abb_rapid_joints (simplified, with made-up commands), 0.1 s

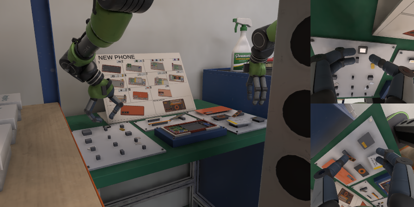R joints 13 -32 109 -17 -40 -153, 298 -291 87, 0 0 -100, -87 50 0, 65, tips 0 -42 146, 12 40 147, -12 40 147. L joints 14 13 56 43 -83 67, 498 234 27, 1 -7 -100, 2 -100 7, 28, tips 0 23 130, 12 -22 131, -12 -22 130. Torso joints 824. Base. Camera -282 428 271, 87 -44 -23, -46 -89 -2
T_ROB_R: MoveAbsJ [12.8,-32.0,109.3,-17.3,-39.8,-153.1], v10, fine, tool0;
T_ROB_R: g_MoveTo 64.9;
T_ROB_R: Set_thumb [0.0,-41.8,145.5];
T_ROB_R: Set_index [11.5,40.3,146.7];
T_ROB_R: Set_middle [-11.5,40.2,146.7];
T_ROB_L: MoveAbsJ [13.5,12.8,56.2,43.3,-82.7,66.6], v10, fine, tool0;
T_ROB_L: g_MoveTo 27.8;
T_ROB_L: Set_thumb [0.0,23.1,129.6];
T_ROB_L: Set_index [11.5,-21.7,130.8];
T_ROB_L: Set_middle [-11.5,-22.0,130.3];
Set_torso [824.2];
Set_base [0.0,0.0,0.0];

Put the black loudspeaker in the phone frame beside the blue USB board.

T_ROB_R: MoveAbsJ [12.8,-31.9,109.2,-17.3,-39.8,-153.1], v10, fine, tool0;
T_ROB_R: g_MoveTo 65.3;
T_ROB_R: Set_thumb [0.0,-42.1,145.6];
T_ROB_R: Set_index [11.5,40.1,146.7];
T_ROB_R: Set_middle [-11.5,40.4,146.4];
T_ROB_L: MoveAbsJ [13.2,15.4,48.5,43.8,-79.2,63.7], v400, fine, tool0;
T_ROB_L: g_MoveTo 27.7;
T_ROB_L: Set_thumb [0.0,23.2,129.5];
T_ROB_L: Set_index [11.5,-21.8,130.7];
T_ROB_L: Set_middle [-11.5,-22.1,130.3];
